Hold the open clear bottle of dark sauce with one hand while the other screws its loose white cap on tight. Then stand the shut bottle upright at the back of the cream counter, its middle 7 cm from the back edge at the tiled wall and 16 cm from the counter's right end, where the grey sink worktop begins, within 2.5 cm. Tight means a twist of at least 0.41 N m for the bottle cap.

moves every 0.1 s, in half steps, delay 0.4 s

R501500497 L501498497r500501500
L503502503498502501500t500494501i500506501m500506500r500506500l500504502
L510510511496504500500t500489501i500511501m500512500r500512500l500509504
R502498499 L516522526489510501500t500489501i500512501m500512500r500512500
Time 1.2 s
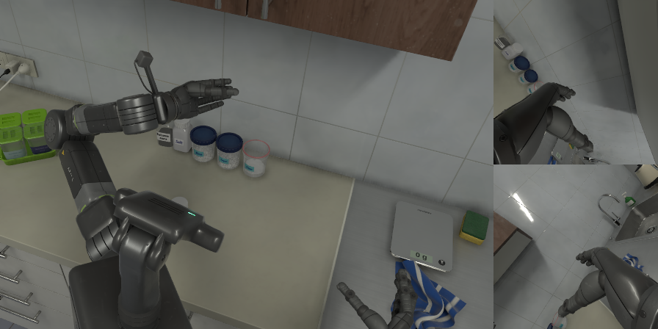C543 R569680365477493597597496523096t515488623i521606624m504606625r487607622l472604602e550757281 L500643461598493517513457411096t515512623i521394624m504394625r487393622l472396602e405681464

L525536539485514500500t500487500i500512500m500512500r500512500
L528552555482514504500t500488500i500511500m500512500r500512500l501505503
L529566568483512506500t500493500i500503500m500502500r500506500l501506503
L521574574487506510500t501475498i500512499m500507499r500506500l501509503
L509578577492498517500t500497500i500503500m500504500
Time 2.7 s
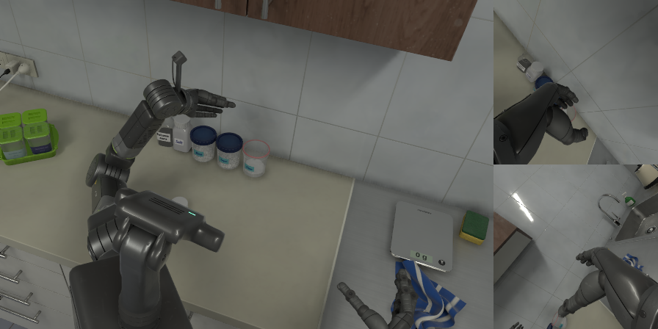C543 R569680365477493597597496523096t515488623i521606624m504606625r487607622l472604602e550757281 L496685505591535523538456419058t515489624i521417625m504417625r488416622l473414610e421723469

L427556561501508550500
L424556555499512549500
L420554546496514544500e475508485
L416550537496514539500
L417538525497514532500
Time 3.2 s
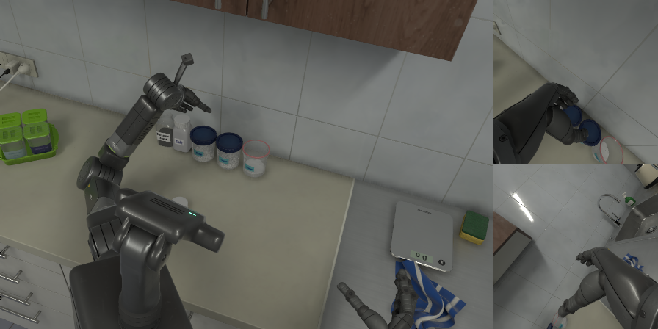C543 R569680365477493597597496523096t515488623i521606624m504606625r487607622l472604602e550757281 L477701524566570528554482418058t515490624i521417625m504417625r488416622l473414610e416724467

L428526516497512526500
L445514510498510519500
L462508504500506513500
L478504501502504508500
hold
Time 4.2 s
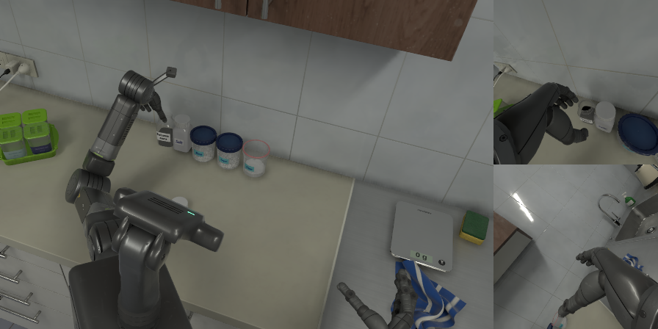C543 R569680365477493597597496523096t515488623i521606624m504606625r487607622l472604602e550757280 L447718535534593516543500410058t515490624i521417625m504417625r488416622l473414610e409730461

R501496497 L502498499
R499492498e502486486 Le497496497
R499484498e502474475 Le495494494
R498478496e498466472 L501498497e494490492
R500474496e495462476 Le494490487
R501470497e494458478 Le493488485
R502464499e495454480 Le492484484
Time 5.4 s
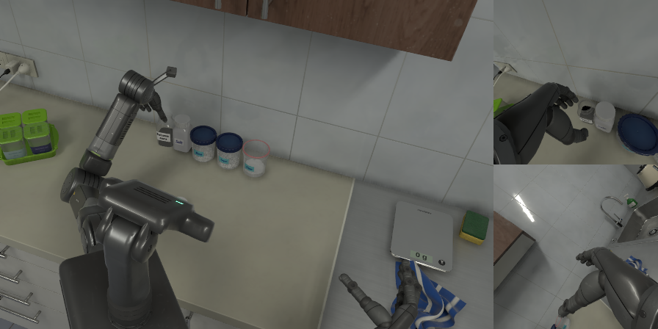C543 R569673365477493597597496523096t515488623i521606624m504606625r487607622l472604602e549745273 L447718535534593516543500410058t515490624i521417625m504417625r488416622l473414610e407726458

R504460498e494450487 Le494478483
R504462498e494452487 Le496478482
R504464498e495454489 Le497480484
R504470498e498460490 L501496497e496482486
R504474498e498466492 Le498486490
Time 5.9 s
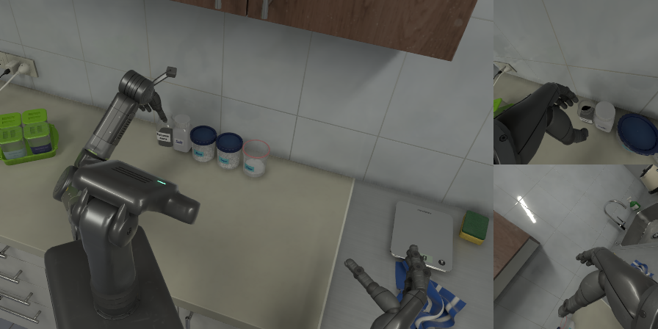C543 R569661365477493597597496523096t515488623i521606624m504606625r487607622l472604602e548731269 L447718535534593516543500410058t515490624i521417625m504417625r488416622l473414610e405721454

R502480499e501472493 Le498488492
R502484499e501478493 L502496499
Re501486493
hold
hold
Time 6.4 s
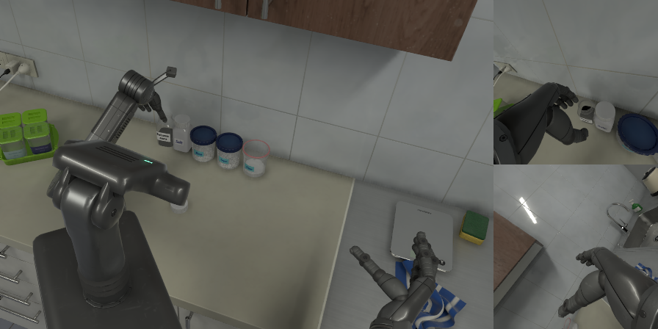C543 R569652365477493597597496523096t515488623i521606624m504606625r487607622l472604602e547720266 L447718535534593516543500410058t515490624i521417625m504417625r488416622l473414610e404716450

hold
L502496499
hold
L502498499
L503504505
L501512513500498500500
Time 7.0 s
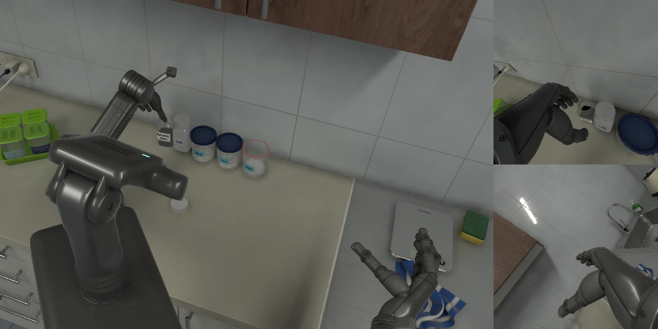C543 R569650365477493597597496523096t515488623i521606624m504606625r487607622l472604602e547717264 L447718535534593516543500410058t515490624i521417625m504417625r488416622l473414610e404714449

L502522523
L504530533500496500500
L505532535
L506532532503496501500
L505526524
L504518518
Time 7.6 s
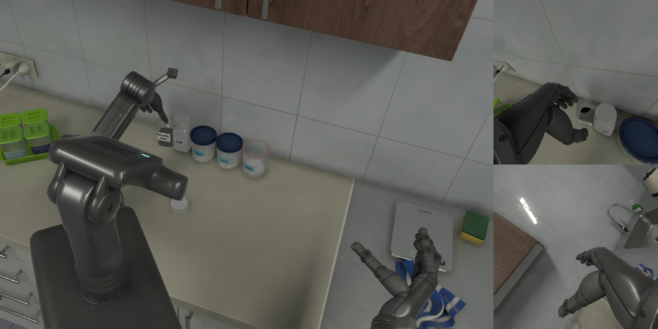C543 R569650365477493597597496523096t515488623i521606624m504606625r487607622l472604602e547717264 L447721539534593516544500410058t515490624i521417625m504417625r488416622l473414610e405714449

L503512512
L504510509500500500500
L504506505
hold
hold
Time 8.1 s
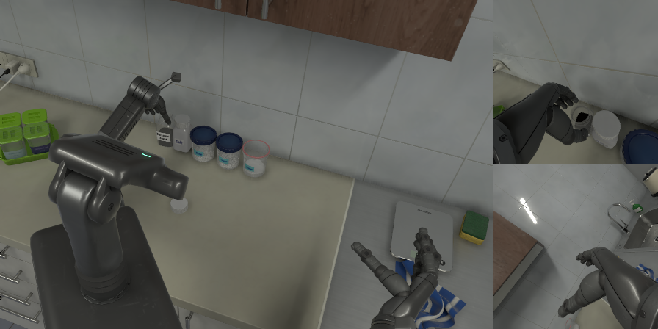C543 R569650365477493597597496523096t515488623i521606624m504606625r487607622l472604602e547717264 L448729546533593518546500411058t515490624i521417625m504417625r488416622l473414610e408714451

Lt500496500i500503500m500503500r500503500l500502500
Lt500494500i500505500m500505500r500505500l500504500
Lr500505500
Lt500495500i500505500m500505500r500505500l499503500
Lt500496500i500505500m500505500r500505500l499503500
Li500505500m500505500r500505500l500503500
Lt500497500i500505500m500505500r500505500l500503500
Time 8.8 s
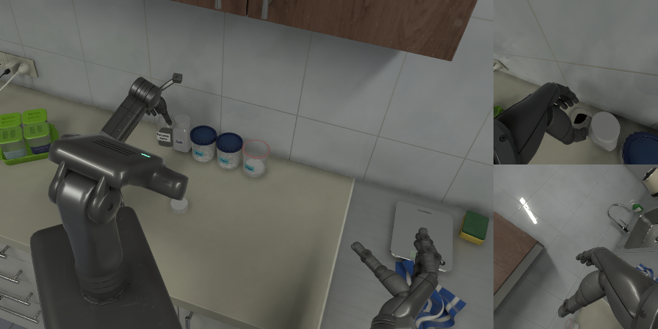C543 R569650365477493597597496523096t515488623i521606624m504606625r487607622l472604602e547717264 L449730547533593518546500411053t515487624i521419625m504419625r488419622l473416610e408714452

Lt500497500i500501500m500505500r500505500l500503500
Lt500499500i500501500m499500500r500505500l500505500
Lt501490498i500505499m500501499l500507500
Lt501480496i500511498m500504499
Lt502475494i499514497m501507498
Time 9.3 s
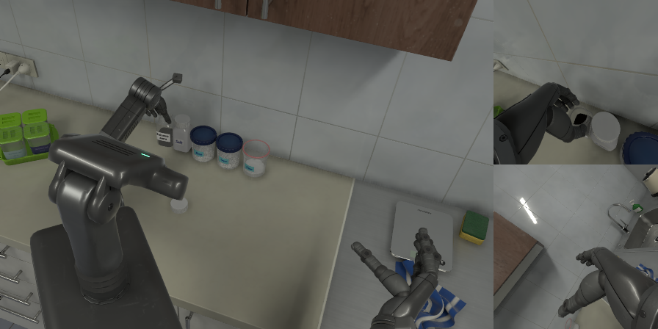C543 R569650365477493597597496523096t515488623i521606624m504606625r487607622l472604602e547717264 L449730547533593518546500411041t515482624i521426626m504426625r488426622l472421610e408714452

Li499515497
Lt502476494i499517497m500509498r500502500l500503500
Li500517496
hold
hold
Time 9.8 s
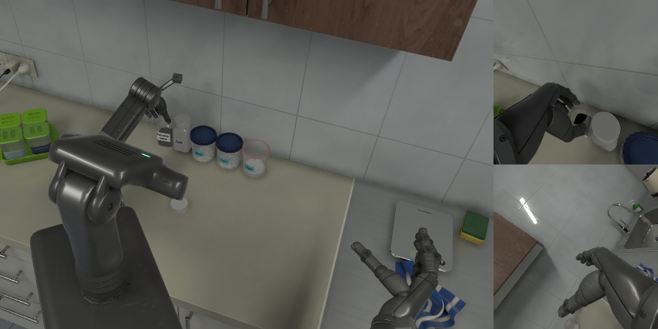C543 R569650365477493597597496523096t515488623i521606624m504606625r487607622l472604602e547717264 L449730547533593517546500411038t515479624i521426626m504426625r488431622l472429610e408714452

hold
hold
L501496497
L503494497
hold
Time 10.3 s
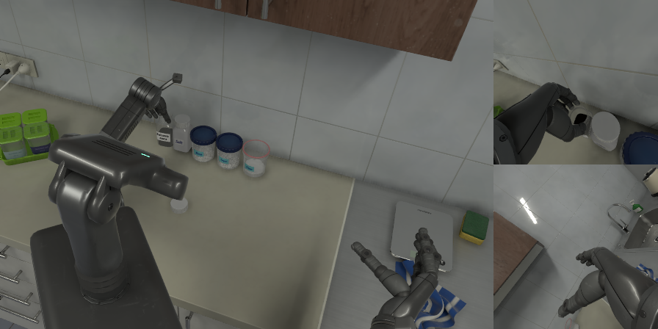C543 R569650365477493597597496523096t515488623i521606624m504606625r487607622l472604602e547717264 L449730547533593518546500411037t515479624i522427626m503427625r488433622l472431610e408714452

hold
hold
R503510503498498501500t500505501i500495501m500494500r500495500l500496502 L498488490
R503524512497496499500t500511501i500489501m500489500r500489500l500492504 L495478480500502500500
R504542522495494498500t500508501i500493501m500488500r500488500l500492504 L489470467500508500500
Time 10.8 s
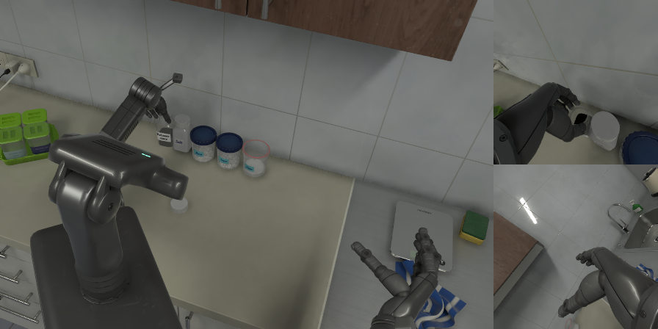C543 R569650365477493597597496523096t515488623i521606624m504606625r487607622l472604602e547717264 L449730547533593517546500411037t515479624i522427626m503427625r488433622l472431610e408714452

R503558531491490495500t500506500i500495500m500495500r500495500 L486464456500516500500
R503576540489488494500i500499500r500497500 L481460440500524500500
R503590549487486495500t500513501i500493501m500498500l500499501 L479454426500532500500
R502596552485484496500t500502500i500499500m500498500 L488458417500538500500e464512464
R505596553486484493500t500509501i500496500m500497500 L505462416500540500500e471508470
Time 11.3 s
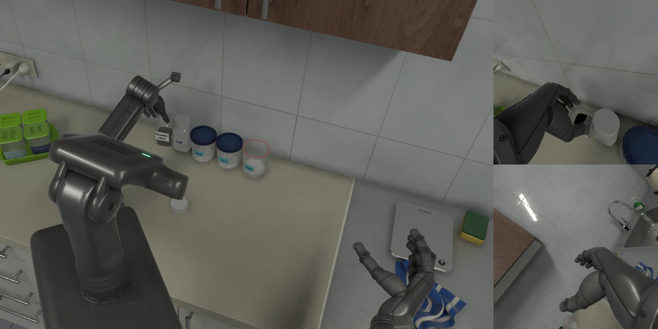C543 R569655368474495597597495526085t515497624i521596626m504597625r488597622l472598606e546718264 L448727544534593517544500410037t515479624i522427626m503427625r488433622l472431610e407715450

R505594553486486493500t500495499i500501499m500499500 L530474422498540501500
R505596555486486493500l500501500 L552484426498540501500
R505598555484484494500 L570492428500540500500
R505598555484484494500t500498500 L582498429500542500500
R505594553486486493500 L585500432499540498500
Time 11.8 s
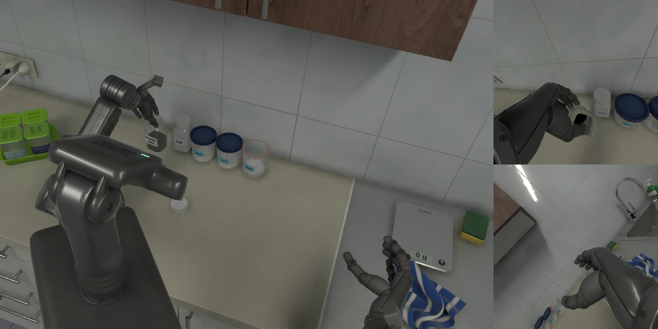C543 R569679381462508592592494539074t515504625i521593626m504593625r488594622l472594607e544720264 L444717525537593507517501402037t515479624i522427626m503427625r488433622l472431610e398718442

R503594554486486493500 L585500430497540499500
R503594554484484494500 L585498430498540501500
R501594555483484492500 L585498430500540500500e507492515
R495594555485484491500 L585498430499540498500
R484590556486486493500 L585498430499540498500
